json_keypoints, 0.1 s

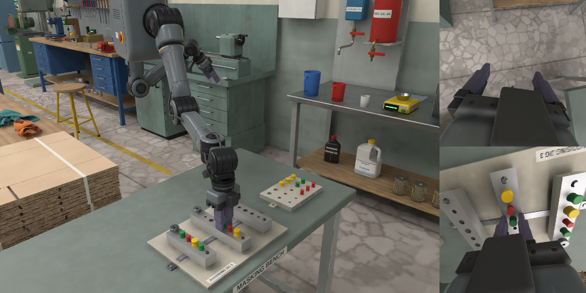R -1 -787 883, 0 0 -100, -95 -32 0, 25. L 430 202 1084, 57 0 -83, 0 -100 0, 94. Base. Camera -405 -1616 1526, 40 83 -39, 90 -44 -2
{"right": {"points": [-0.6, -786.3, 1003.4, 20.4, -779.4, 883.3, -22.0, -793.9, 883.4]}, "left": {"points": [362.0, 201.3, 1183.5, 430.0, 144.8, 1084.3, 429.6, 258.8, 1084.6]}, "base": [0.0, 0.0, 0.000]}

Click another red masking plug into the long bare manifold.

{"right": {"points": [-0.2, -785.6, 1014.4, 20.8, -778.5, 894.3, -21.6, -793.0, 894.4]}, "left": {"points": [361.9, 201.6, 1183.5, 429.9, 145.1, 1084.4, 429.5, 259.1, 1084.7]}, "base": [-0.1, 0.0, 0.000]}
